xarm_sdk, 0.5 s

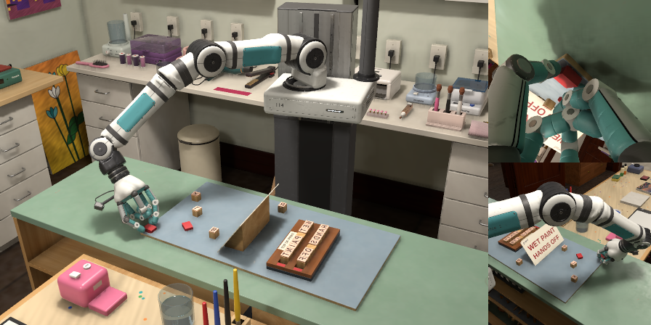R 638 -298 29, 18 62 -77, -94 33 5, 22, tips 0 -30 148, -14 4 118, 7 10 147, -9 11 147, 20 7 91. Base. Camera 1795 496 927, -82 -34 -46, -37 93 -4
arm.set_servo_cartesian([637.7, -297.6, 28.8, 176.3, 39.9, -111.9])
arm.set_gripper_position(117)
arm.move_thumb(0.0, -29.8, 148.1)
arm.move_index(-13.9, 4.2, 118.4)
arm.move_middle(7.4, 10.2, 147.1)
arm.move_ring(-8.6, 11.4, 146.5)
arm.move_little(19.9, 7.0, 91.4)
base.move(0.0, 0.0, 0.0)

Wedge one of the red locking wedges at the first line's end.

arm.set_servo_cartesian([637.9, -297.4, 28.8, 176.3, 40.0, -111.9])
arm.set_gripper_position(17)
arm.move_thumb(0.0, -16.5, 144.7)
arm.move_index(-16.7, 5.3, 114.8)
arm.move_middle(5.1, 6.9, 145.1)
arm.move_ring(-8.6, 11.2, 146.5)
arm.move_little(19.6, 6.6, 93.0)
base.move(0.0, 0.2, 0.0)
